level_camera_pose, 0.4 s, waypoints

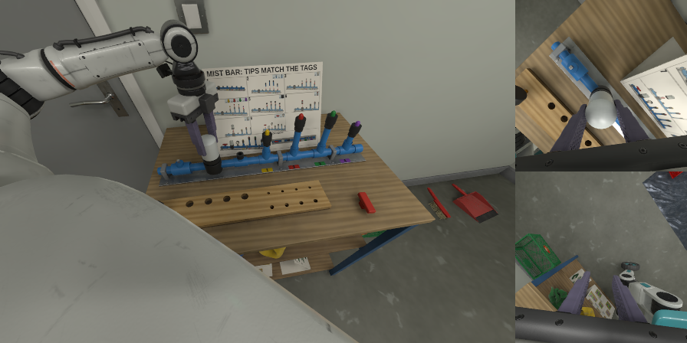R 458 275 -79, 0 100 0, -61 1 -80, 45. L -153 345 408, 0 100 0, 39 0 92, 54. Base. Head 33 49. Camera 468, 0 75 66, 100 0 0
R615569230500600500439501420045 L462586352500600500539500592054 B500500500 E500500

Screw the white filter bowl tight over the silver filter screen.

L462586352500600500595500532044
